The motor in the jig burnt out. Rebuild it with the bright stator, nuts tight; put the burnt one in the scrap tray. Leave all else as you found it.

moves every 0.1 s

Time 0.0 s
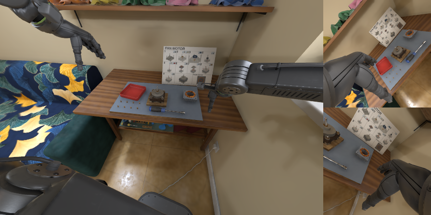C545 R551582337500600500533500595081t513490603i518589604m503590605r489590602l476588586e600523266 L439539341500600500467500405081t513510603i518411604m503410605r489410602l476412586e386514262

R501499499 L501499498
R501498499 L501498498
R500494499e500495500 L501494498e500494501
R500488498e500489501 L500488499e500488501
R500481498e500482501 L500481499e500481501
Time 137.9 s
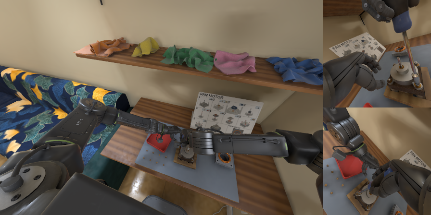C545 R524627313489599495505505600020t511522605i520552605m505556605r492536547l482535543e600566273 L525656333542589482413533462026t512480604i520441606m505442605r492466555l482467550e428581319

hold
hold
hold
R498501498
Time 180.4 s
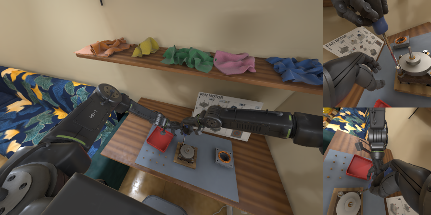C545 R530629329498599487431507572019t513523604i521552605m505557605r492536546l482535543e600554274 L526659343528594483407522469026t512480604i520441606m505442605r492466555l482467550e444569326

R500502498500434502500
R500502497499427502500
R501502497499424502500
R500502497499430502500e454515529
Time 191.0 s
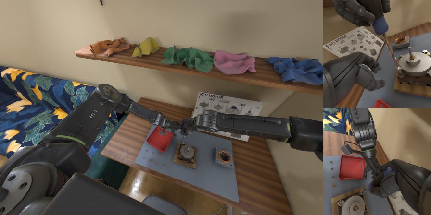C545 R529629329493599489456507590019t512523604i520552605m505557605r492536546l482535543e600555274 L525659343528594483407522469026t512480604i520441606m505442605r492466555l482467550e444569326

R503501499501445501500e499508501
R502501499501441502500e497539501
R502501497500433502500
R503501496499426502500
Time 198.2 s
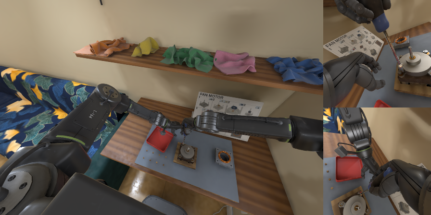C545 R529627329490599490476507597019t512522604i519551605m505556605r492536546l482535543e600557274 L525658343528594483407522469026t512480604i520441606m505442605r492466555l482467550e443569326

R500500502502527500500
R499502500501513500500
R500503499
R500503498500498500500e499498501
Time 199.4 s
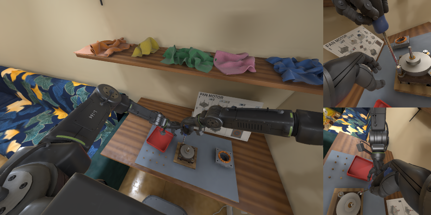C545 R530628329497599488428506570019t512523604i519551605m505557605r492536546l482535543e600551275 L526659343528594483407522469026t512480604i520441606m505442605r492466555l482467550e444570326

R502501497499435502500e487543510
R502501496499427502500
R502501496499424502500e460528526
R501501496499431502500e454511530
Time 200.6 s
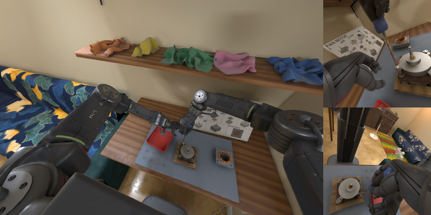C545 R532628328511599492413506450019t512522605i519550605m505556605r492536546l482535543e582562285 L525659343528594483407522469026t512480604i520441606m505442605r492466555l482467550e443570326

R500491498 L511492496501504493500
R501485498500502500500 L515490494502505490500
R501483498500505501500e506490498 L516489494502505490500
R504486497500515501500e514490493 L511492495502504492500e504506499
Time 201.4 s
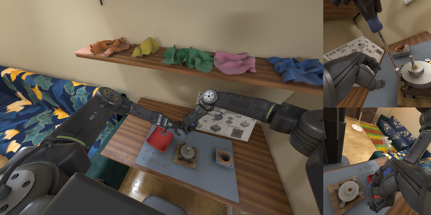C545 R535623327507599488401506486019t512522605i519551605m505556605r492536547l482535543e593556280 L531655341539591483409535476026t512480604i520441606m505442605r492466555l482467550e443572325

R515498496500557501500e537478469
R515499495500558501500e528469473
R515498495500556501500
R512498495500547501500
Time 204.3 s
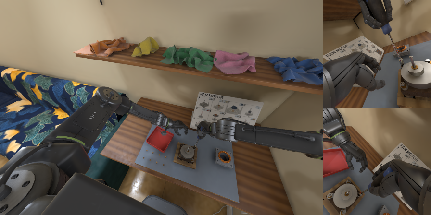C545 R548628325487599496507505600019t512522605i519551605m505556605r492536547l482535543e611557262 L531655341539591483409535476026t512480604i520441606m505442605r492466555l482467550e443572325

hold
hold
hold
hold
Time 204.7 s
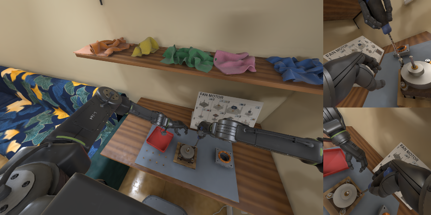C545 R548628325487599496507505600019t512522605i519551605m505556605r492536547l482535543e612564260 L531655341539591483409535476026t512480604i520441606m505442605r492466555l482467550e443572325

hold
R500494498
R498490498
R491489500
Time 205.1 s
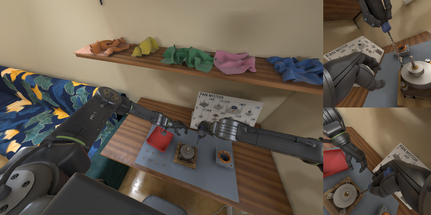C545 R548626324487599496507505600019t512522605i519551605m505556605r492536547l482535543e612563260 L531655341539591483409535476026t512480604i520441606m505442605r492466555l482467550e443572325

R482493502
R475496504
R472499504
R476500504
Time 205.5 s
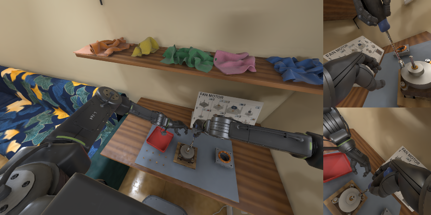C545 R540625326487599496507505600019t512522605i519551605m505556605r492536547l482535543e609563264 L531655341539591483409535476026t512480604i520441606m505442605r492466555l482467550e443572325

R481502502
R489505501
R495507499
R498506499
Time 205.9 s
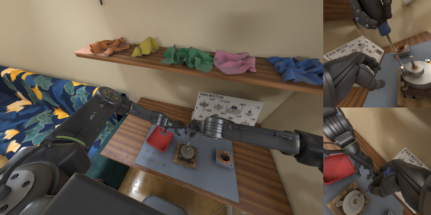C545 R537627326487599496507505600019t512522605i519551605m505556605r492536547l482535543e606565268 L531655341539591483409535476026t512480604i520441606m505442605r492466555l482467550e443572325

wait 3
Rt500507498m500496498
Rt500502500i500499500m500498500
Rt500499500i500501500m500501500
Rt500499500i500502500m500501500
Rt500498500i500503500m500502500
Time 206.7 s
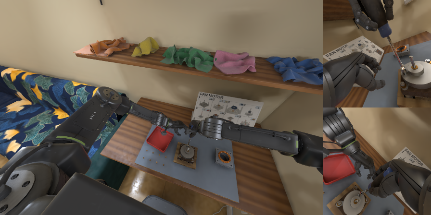C545 R537628327487599496507505600022t512520605i520552605m505558605r492536547l482535543e605566268 L531655341539591483409535476026t512480604i520441606m505442605r492466555l482467550e443572325

Rt500498500i500503500m500503500
Rt500496500i500507500m500505500r500499501l500499501
Rt500496500i500508500m500503500r500497503
Rr500500504l500498504
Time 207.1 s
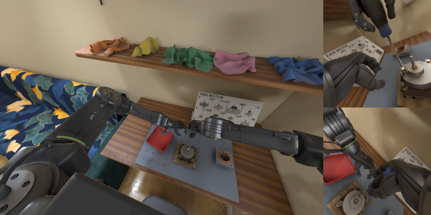C545 R537627327487599496507505600032t512516605i520559605m505562605r492534548l482534544e606566268 L531655341539591483409535476026t512480604i520441606m505442605r492466555l482467550e443572325

Rr500499504
Rt501500499r500500507l501498503
Rr500499507l501500504
Rr500500506
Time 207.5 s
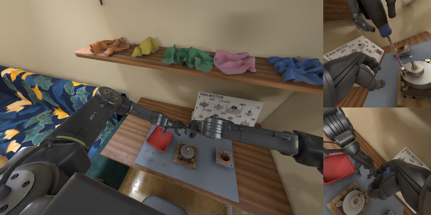C545 R537627327487599496507505600034t513515604i520561605m505562605r492534555l482532548e606566268 L531655341539591483409535476026t512480604i520441606m505442605r492466555l482467550e443572325

R500500499501500498500t500501500r500500504
R501501499501500496500
R501501499502500494500
R502501499502500493500t500501500
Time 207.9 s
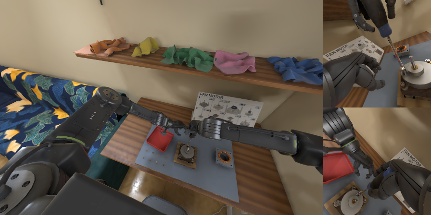C545 R537628327491600498507503600033t513516604i520561605m505562605r492533558l482533550e605566268 L531655341539591483409535476026t512480604i520441606m505442605r492466555l482467550e443572325

R502501499502500493500r500500499
R501502499501500493500
R501502499t500501501r500500498
hold
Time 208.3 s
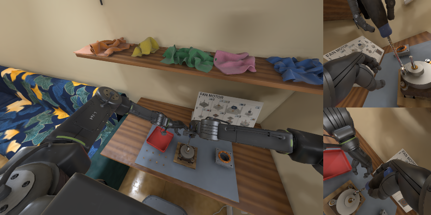C545 R538628327498600499508501600033t513517604i520561605m505562605r492533557l482533550e604565270 L531655341539591483409535476026t512480604i520441606m505442605r492466555l482467550e444572325

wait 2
Rt499501500
hold
Rt500502499i500496500m500495500
hold
Rm500495500
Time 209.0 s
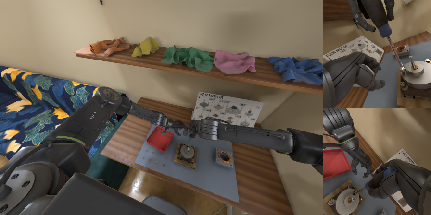C545 R538628327498600499508501600029t513517604i520559605m505558605r492533556l482533550e603565270 L531655341539591483409535476026t512480604i520441606m505442605r492466555l482467550e444572325

Rt500501500i500496500m500495500
Rt499500500i500496500m500495500
Rt499500500m500495500
Rt500501500i500496500m500495500
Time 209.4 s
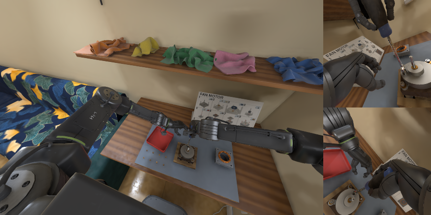C545 R538628327498600499508501600024t512517604i520554605m505553606r492533556l482533550e603565270 L531655341539591483409535476026t512480604i520441606m505442605r492466555l482467550e444572325

Rt500501500i500496500m500500499
Rt500503500i501500500m500498499
Rt500509499i500499499m500496498r500500498l500500499
Rt501514497i499496498m500493497r500500497l500500498
Rt501514497i499494498m500492497
Rr500500497l501500498
Rl501500498
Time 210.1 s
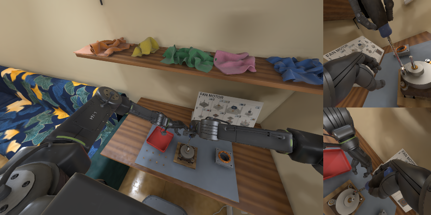C545 R538628327498600499508501600022t513519604i520553605m506553605r492533553l482533548e603565270 L531655341539591483409535476026t512480604i520441606m505442605r492466555l482467550e444572325

Rr500500498
Rr500500498l500500498
hold
Rr500500498l500500498
R499501499
R499497499
R501494499r500501498l500501499
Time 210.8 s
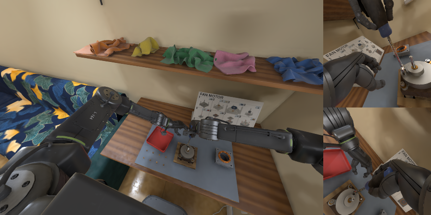C545 R538627327498600499508502600022t513519604i520553605m506553605r492533549l482533544e603565270 L531655341539591483409535476026t512480604i520441606m505442605r492466555l482467550e443572325

R506493498
R512493497
R518496495
R522497495
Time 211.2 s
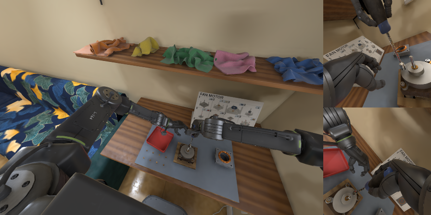C545 R542626326498600499508502600022t513519604i520553605m506553605r492534548l482534544e606564268 L531655341539591483409535476026t512480604i520441606m505442605r492466555l482467550e443572325

R524499496r499501499l500501499e514496484
R522499496e512494486
R515499497
hold
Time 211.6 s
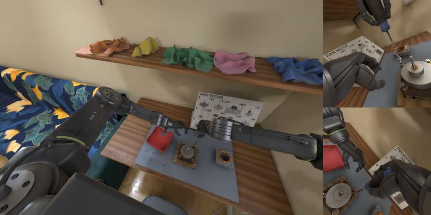C545 R548626325498600499508501600022t513519604i520553605m506553605r491535547l482535543e610563263 L531655341539591483409535476026t512480604i520441606m505442605r492466555l482467550e443572325

Rr500501500
hold
hold
R499502499
R499504499
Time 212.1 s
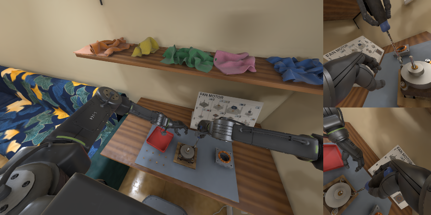C545 R549626325498600499508502600022t513519604i520553605m506553605r491536547l482535543e610562262 L531655341539591483409535476026t512480604i520441606m505442605r492466555l482467550e443572325

R499504499501500500500
hold
R499500499
hold
hold
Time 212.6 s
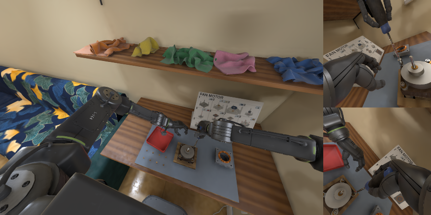C545 R549627325498600499508501600022t513519604i520553605m506553605r491536547l482535543e610563263 L531655341539591483409535476026t512480604i520441606m505442605r492466555l482467550e443572325

R499502499
R500506499
R500507499
R500506499500499500500
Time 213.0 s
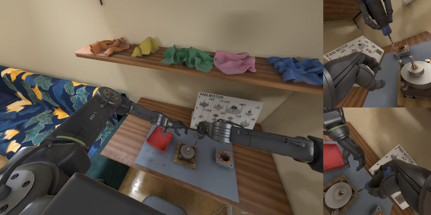C545 R549629325498600499507501600022t513519604i520553605m506553605r491536547l482535543e610564263 L531655341539591483409535476026t512480604i520441606m505442605r492466555l482467550e443572325

R499504499500492500500
R499503498500482500500
R499503498499462500500e508486491
R499503497499444500500
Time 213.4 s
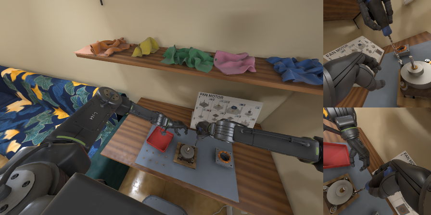C545 R548629326499600498482502598021t513519604i520553605m506553605r491536547l482535543e612563262 L531655342539591483409535476026t512480604i520441606m505442605r492466555l482467550e444572326

R499503497500439500500e501461502 Le502499500
R500503498501443501500
R501502500501450501500e494485508
R501502502500450501500e498521502
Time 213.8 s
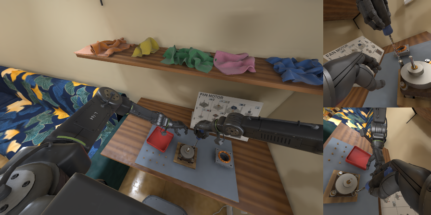C545 R548630325501600498427502569021t513519604i520553605m506553605r491536547l482535543e612552262 L532655342539591483409535476026t512480604i520441606m505442605r492466555l482467550e444573326

R500502500500444501500
R499502497500437502500
R499503496500429502500
R499502496500428502500
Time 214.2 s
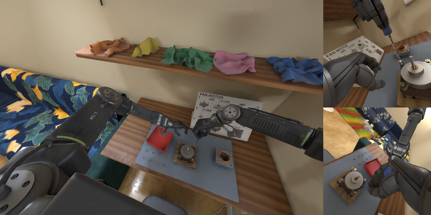C545 R548629325503600499400503506021t514519604i520554605m506553605r491536547l482535543e609564265 L531655342539591483409535476026t512480604i520441606m505442605r492466555l482467550e444572326

R498502497499434502500
R498501498499449502500
R498499498499472501500
R499497498500494500500e495498505
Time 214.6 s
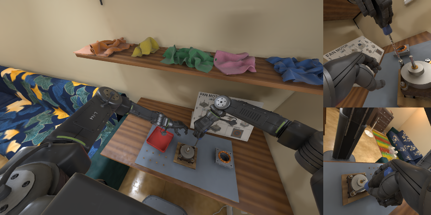C545 R548629324502600499410501456022t514518604i520553605m506552605r491536547l482535543e600568273 L531655341539591483409535476026t512480604i520441606m505442605r492466555l482467550e444572325

R499497499500512500500
R500496499501527500500
R500497499501545500500e525493477
R500498500501559500500
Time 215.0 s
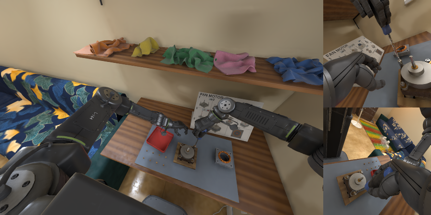C545 R548629324502600499402502479022t513519604i520553605m506552605r491536547l482535543e604567269 L531655341539591483409535476026t512480604i520441606m505442605r492466555l482467550e443572325

R500499500500567501500
R500498500501568501500e522475476
R500498500501565502500
R499498499501561502500e511491485
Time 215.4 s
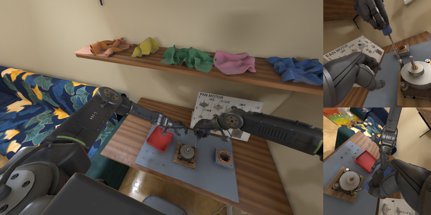C545 R548629325502600497419503558022t513519604i520553605m506553606r491536547l482535543e611560261 L531655341539591483409535476026t512480604i520441606m505442605r492466555l482467550e443572325

R498498499501561502500
R499498500502566501500
R501497501503567501500
R501496502503560500500
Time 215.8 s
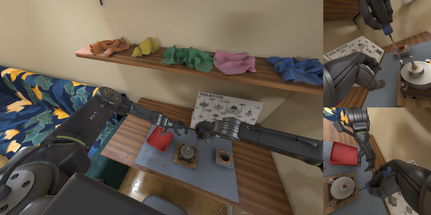C545 R548629325499600497476502597022t513519604i520554605m506553606r491536547l482535543e613564258 L531655341539591483409535476026t512480604i520441606m505442605r492466555l482467550e443572325

R501497502503546500500e488516513
R500498501502528500500
R500499500501513499500
hold
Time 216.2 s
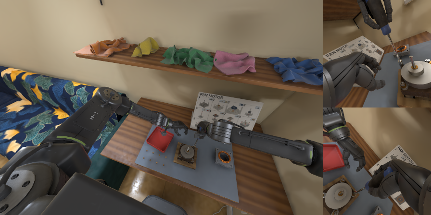C545 R549629325498600500507500600022t513519604i520553605m506553606r491536547l482535543e611568261 L531655341539591483409535476026t512480604i520441606m505442605r492466555l482467550e444572325

hold
hold
R500500498
R500501497
R500502497
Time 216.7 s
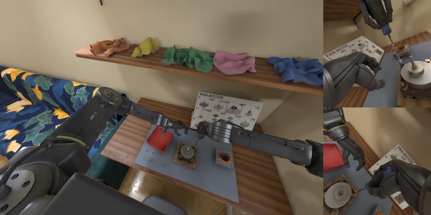C545 R549629325498600499508501600022t513519604i520553605m506553606r491536547l482535543e610568261 L531655341539591483409535476026t512480604i520441606m505442605r492466555l482467550e444572325

R499503498499499500500
R499502499500492500500
R499502499500482500500
R499502498499462500500
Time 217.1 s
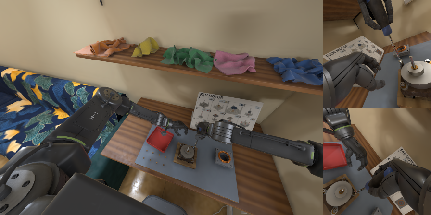C545 R549629325499600499496501600021t513519604i520553605m506553606r491536547l482535543e611568261 L531655341539591483409535476026t512480604i520441606m505442605r492466555l482467550e444572325

R498502497499444500500e510477491
R499502497499436500500e505466499
R500502498500438501500
R501502500500443501500
